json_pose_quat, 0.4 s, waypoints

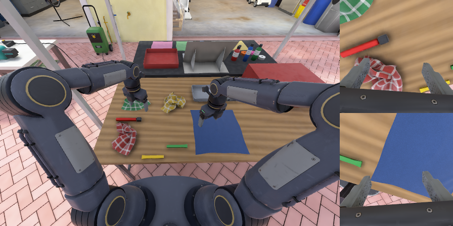R 415 -197 163, -1 0 -100, 45 -89 0, 87. L 506 170 176, 0 0 -100, -44 -90 0, 89. Base. Head 0 52. Camera 48 0 693, 62 0 -78, 0 -100 0
{"right": {"position": [0.415, -0.197, 0.163], "rotation": [0.001, 0.973, 0.231, -0.003], "gripper": 0.087}, "left": {"position": [0.506, 0.170, 0.176], "rotation": [0.001, -0.974, 0.227, 0.001], "gripper": 0.089}, "base": [0.000, 0.000, 0.000], "head": [-0.001, 0.900]}

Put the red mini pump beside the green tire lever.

{"right": {"position": [0.398, -0.160, 0.142], "rotation": [-0.001, 0.934, 0.357, 0.002], "gripper": 0.077}, "left": {"position": [0.511, 0.192, 0.155], "rotation": [0.000, -0.935, 0.354, 0.000], "gripper": 0.080}}
